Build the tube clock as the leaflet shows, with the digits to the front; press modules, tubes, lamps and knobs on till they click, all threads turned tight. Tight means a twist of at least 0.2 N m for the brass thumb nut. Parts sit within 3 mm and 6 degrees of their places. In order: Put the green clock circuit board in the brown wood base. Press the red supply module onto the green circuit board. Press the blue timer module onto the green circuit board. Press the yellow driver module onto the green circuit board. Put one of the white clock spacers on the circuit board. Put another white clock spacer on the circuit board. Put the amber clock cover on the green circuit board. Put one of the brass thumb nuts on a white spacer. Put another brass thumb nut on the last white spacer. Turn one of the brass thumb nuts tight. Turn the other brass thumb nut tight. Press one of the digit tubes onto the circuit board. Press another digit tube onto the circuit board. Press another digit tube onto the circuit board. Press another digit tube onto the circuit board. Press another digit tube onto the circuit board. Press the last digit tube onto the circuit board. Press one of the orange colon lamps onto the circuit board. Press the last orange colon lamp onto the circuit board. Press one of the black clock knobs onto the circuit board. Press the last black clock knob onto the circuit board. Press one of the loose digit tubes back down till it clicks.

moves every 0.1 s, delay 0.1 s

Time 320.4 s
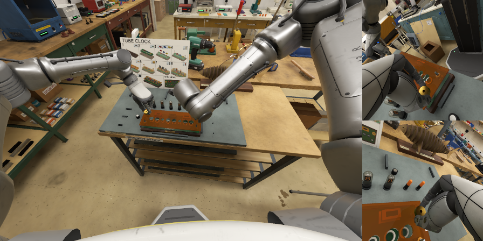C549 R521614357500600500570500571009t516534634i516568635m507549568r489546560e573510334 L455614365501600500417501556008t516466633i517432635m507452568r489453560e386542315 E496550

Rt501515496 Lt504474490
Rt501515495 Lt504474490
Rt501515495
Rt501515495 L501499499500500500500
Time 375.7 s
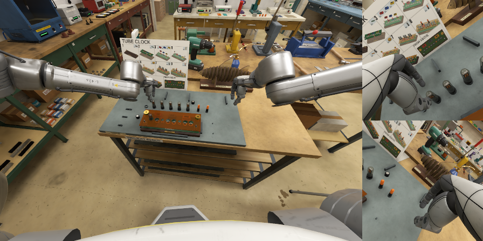C549 R560594364500600500493500600010t515532634i517570635m507547580r489543571e631506294 L460612390500600500489500401015t515472634i517427635m507453580r489457571e387533315 E496550

L499507499
L499510498
L499511498
L500512498
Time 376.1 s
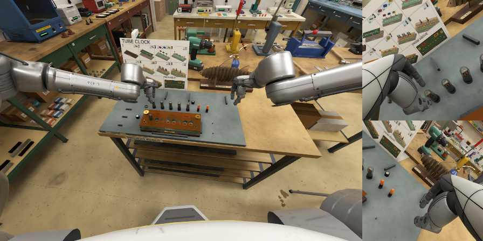C549 R560594364500600500493500600010t515532634i517570635m507547580r489543571e631506294 L460614389500600500489500401015t515472634i517427635m507453580r489457571e387534315 E496550

L500511499
L500508499
L499506499500499500500
hold
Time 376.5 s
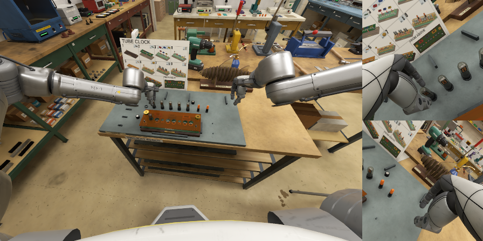C549 R560594364500600500493500600010t515532634i517570635m507547580r489543571e631506294 L460619389500600500489500401015t515472634i517427635m507453580r489457571e387538316 E496550

hold
hold
Lt500498501i499503500
Lt501497501i500505500
Lt500496500i500505500
